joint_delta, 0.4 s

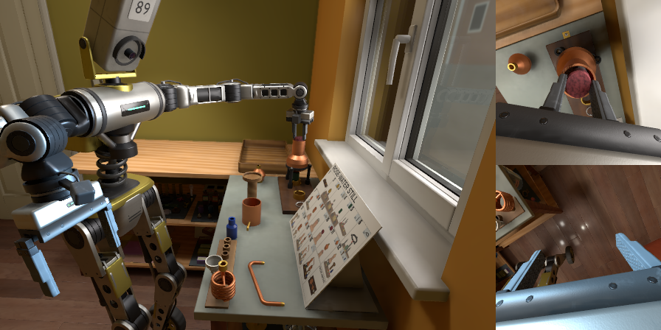R joints 136 102 -125 128 -96 94 -152, 324 -400 262, 20 0 -98, 0 -100 0, 110. L joints 91 60 -87 51 79 -90 67, 505 570 255, 4 16 -99, 97 -23 0, 36. Torso joints 465. Base. Camera 695 -657 579, -31 88 -36, 94 34 2

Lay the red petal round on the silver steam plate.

L500500500501500501500511 B500500500
